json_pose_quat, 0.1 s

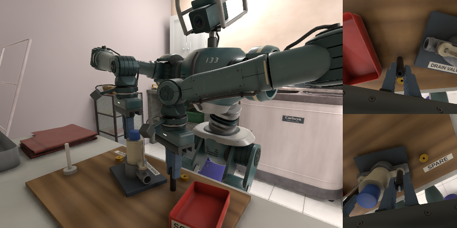R 412 -43 928, 1 1 -100, -21 -98 -1, 15. L 395 132 867, 0 0 -100, -22 -98 0, 15. Base. Camera 714 437 1125, -70 -68 -23, -70 72 0
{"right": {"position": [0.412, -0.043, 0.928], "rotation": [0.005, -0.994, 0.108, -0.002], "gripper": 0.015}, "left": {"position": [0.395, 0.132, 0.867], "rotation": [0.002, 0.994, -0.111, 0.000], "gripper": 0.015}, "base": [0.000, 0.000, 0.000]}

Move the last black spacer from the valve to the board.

{"right": {"position": [0.412, -0.043, 0.927], "gripper": 0.000}, "left": {"position": [0.395, 0.132, 0.865], "rotation": [0.003, 0.994, -0.111, 0.000], "gripper": 0.000}}
